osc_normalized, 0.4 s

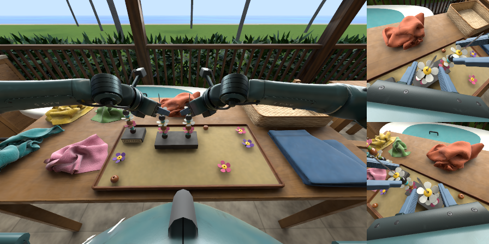R 507 -24 203, 55 48 -68, 65 -76 -1, 52. L 504 86 203, 56 -47 -68, -64 -77 0, 51. Base. Head 0 41. Camera 114 0 483, 75 0 -66, 0 -100 0

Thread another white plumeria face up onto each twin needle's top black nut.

[0.003, 0.000, -0.034, 0.000, 0.000, 0.000, 0.10, 0.002, -0.001, -0.035, 0.000, 0.000, 0.000, 0.10, 0.000, 0.000, 0.000, 0.000, 0.000]
